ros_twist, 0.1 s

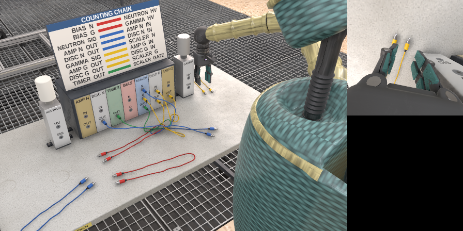R 834 -481 71, -7 4 -100, 36 93 1, 45. Camera -210 644 961, 61 -53 -59, -67 -74 -3

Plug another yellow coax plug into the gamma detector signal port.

twist: {linear: {x: 0.009, y: 0.002, z: 0.000}, angular: {x: 0.00, y: 0.00, z: 0.00}}
gripper: {position: 0.045}
